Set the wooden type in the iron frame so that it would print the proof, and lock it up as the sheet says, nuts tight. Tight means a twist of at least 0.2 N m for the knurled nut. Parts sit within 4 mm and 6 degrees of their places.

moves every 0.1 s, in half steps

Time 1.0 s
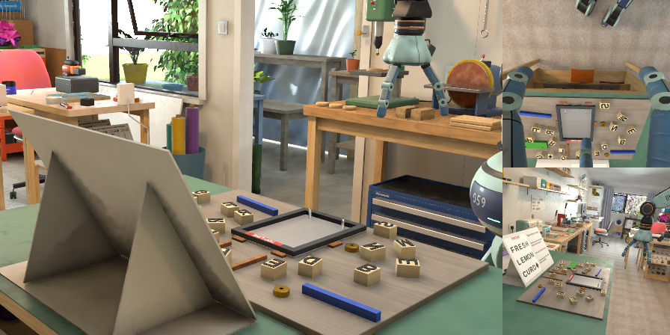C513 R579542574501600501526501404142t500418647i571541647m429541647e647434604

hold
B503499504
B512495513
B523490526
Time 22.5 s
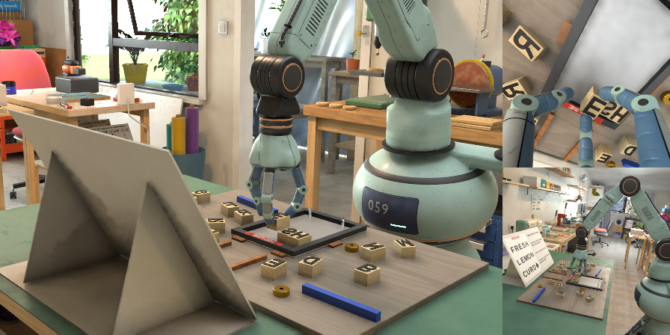C513 R510586527500600501570500429040t500473646i524514647m476514647e550455563

R502524499
R501518498i495500499
R503512495
R502506493m505499499
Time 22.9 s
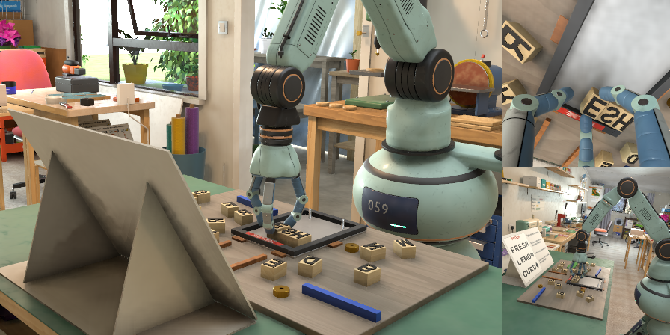C513 R511590527500600500570500429040t500473646i524514647m476514646e548457561

R501504496t500495501i500502499m500502500
Ri501502499
R498500501t500496500i501503499m499503500
R498500501i501502499m499503499
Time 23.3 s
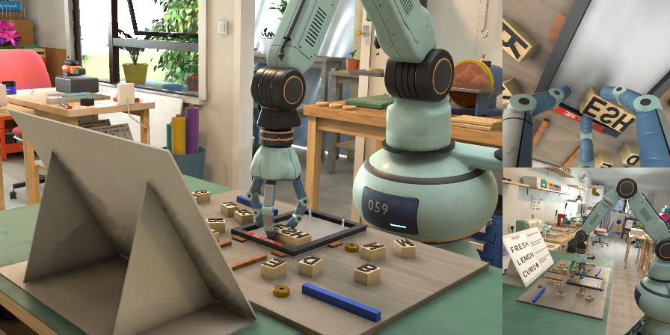C513 R511591526500600500571500429044t500469647i525515646m475515646e548457561

Ri501502500m498502500
Ri502501500m498501500
Ri502500501m498499501
Ri502499501
R500494500
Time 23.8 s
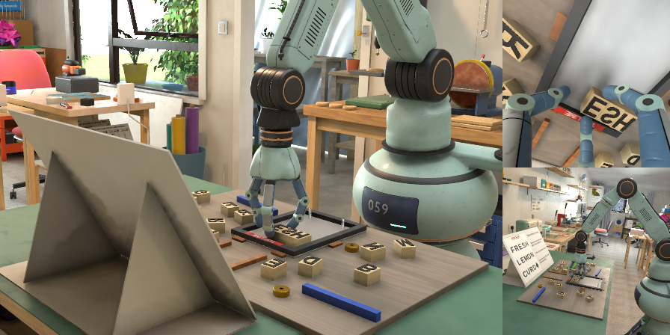C513 R511591526500600500570500429049t500468647i528517646m472516647e548457561

R500486500t500498500i502500500m498501500
R500472500
R499462502500504500500t500498500
R496468509500528500500
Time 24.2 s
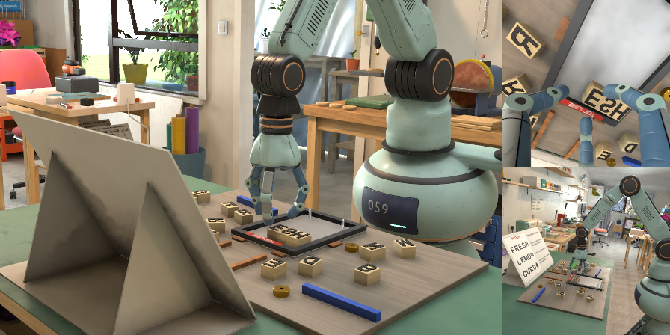C513 R510585526500600500570500428052t500466647i529517646m471517647e550454563

R494482522500558500500
R484486540500584500500
R478486556500600500500
R475488562500606500500
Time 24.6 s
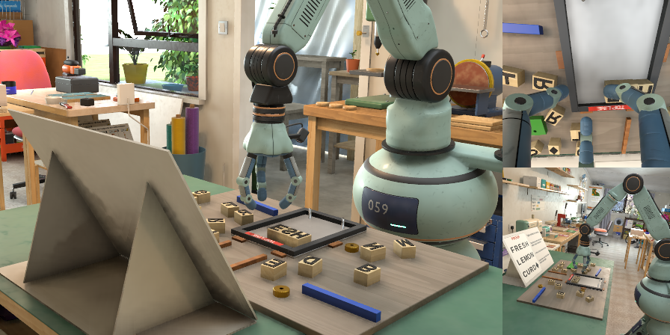C513 R506581536499600500508500400053t500466647i530517646m470517647e551451569

R476492564499608498500
R475496562499608498500
R477500560502606499500
R483506546502592499500
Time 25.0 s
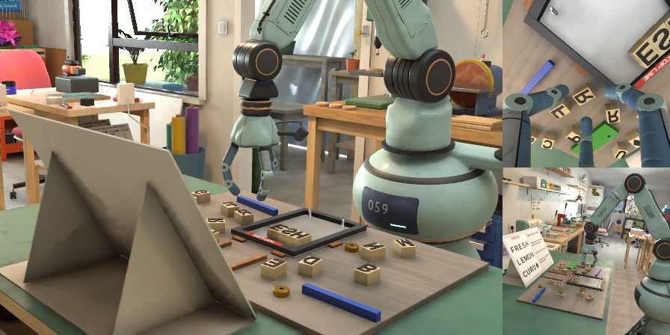C513 R501580549500600500434500425053t500466647i530517646m470517647e549450575

R489508530500572500500
R495506514500540500500
hold
R500500500500502500500
